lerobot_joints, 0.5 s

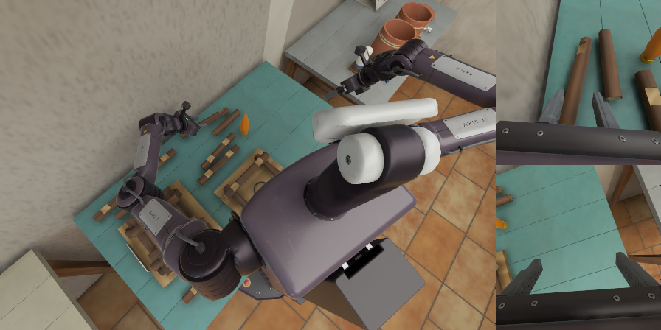R joints 51 124 -62 126 -47 12 -77, 360 -481 266, 43 5 -90, 3 -100 -4, 110. L joints 60 21 -74 52 -47 12 -148, 637 11 66, 21 -68 -70, -97 -23 -6, 42. Torso joints 790. Base. Camera 52 187 964, 30 -25 -92, -54 -84 5
{"right_j1.pos": 50.9, "right_j2.pos": 124.4, "right_j3.pos": -61.6, "right_j4.pos": 125.6, "right_j5.pos": -46.9, "right_j6.pos": 11.5, "right_j7.pos": -76.8, "right_grip.pos": 100, "left_j1.pos": 59.6, "left_j2.pos": 20.9, "left_j3.pos": -73.5, "left_j4.pos": 51.8, "left_j5.pos": -46.5, "left_j6.pos": 11.6, "left_j7.pos": -148.2, "left_grip.pos": 38, "t1.pos": 789.9, "forward.pos": 0.0, "left.pos": 0.0, "turn_left.pos": 0.0}

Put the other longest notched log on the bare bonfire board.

{"right_j1.pos": 51.0, "right_j2.pos": 124.4, "right_j3.pos": -61.6, "right_j4.pos": 125.7, "right_j5.pos": -46.9, "right_j6.pos": 11.5, "right_j7.pos": -76.8, "right_grip.pos": 100, "left_j1.pos": 65.3, "left_j2.pos": 9.7, "left_j3.pos": -83.0, "left_j4.pos": 38.3, "left_j5.pos": -47.5, "left_j6.pos": 10.8, "left_j7.pos": -155.3, "left_grip.pos": 38, "t1.pos": 789.9, "forward.pos": -0.1, "left.pos": 0.0, "turn_left.pos": 0.0}
